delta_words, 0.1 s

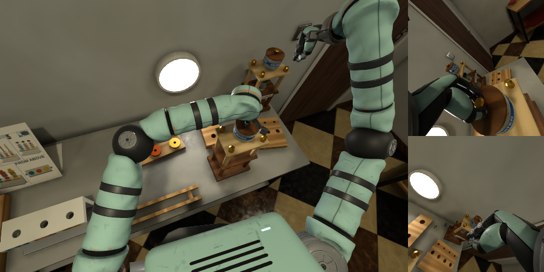R 297 348 469, -1 100 0, -3 0 100, 0, tips 11 35 102, 20 39 105, 4 41 105. L 200 547 378, 0 100 0, -62 0 -78, 15, tips 13 -22 104, 20 -49 105, 5 -49 105. Base. Camera 965, 6 87 49, 100 -7 0

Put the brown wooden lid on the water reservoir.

R right 0 tipaway 0t499500499i500500501m500499500 L right 1 close 15t501491498i499506498m500503499 B500500500
